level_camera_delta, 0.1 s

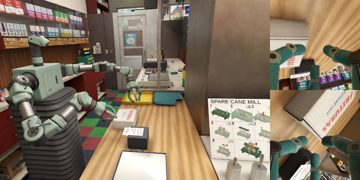R -156 472 935, 70 65 30, 65 -75 10, 30, tips 0 -23 146, 19 11 146, -20 12 145. L -6 451 1165, 27 84 -47, 82 5 56, 38, tips 0 25 147, 24 -14 147, -25 -15 147. Base. Camera 582, -1 30 95, 100 4 0

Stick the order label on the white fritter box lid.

R512498428511502481493t500505498i494497497m506496498 L495490495496509488482t500494500i490506500m510506500 B500500500
